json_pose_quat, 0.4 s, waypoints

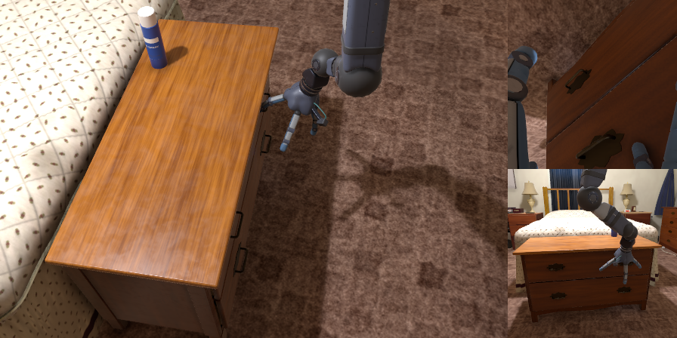R 196 -4 75, 32 22 -92, 76 52 39, 150, tips 0 -86 147, 115 0 129, 0 90 144, -114 0 129. Base. Camera -480 729 1158, 46 -40 -80, -70 -71 -5
{"arm": {"position": [0.196, -0.004, 0.075], "rotation": [0.092, 0.456, 0.868, 0.174], "gripper": 0.150, "thumb": [0.000, -0.086, 0.147], "index": [0.115, 0.000, 0.129], "middle": [0.000, 0.090, 0.144], "ring": [-0.114, 0.000, 0.129]}, "base": [0.000, 0.000, 0.000]}

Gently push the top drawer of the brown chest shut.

{"arm": {"position": [0.204, 0.000, 0.074], "rotation": [0.093, 0.454, 0.869, 0.173], "thumb": [0.000, -0.085, 0.147], "middle": [0.001, 0.100, 0.139], "ring": [-0.115, 0.000, 0.129]}}
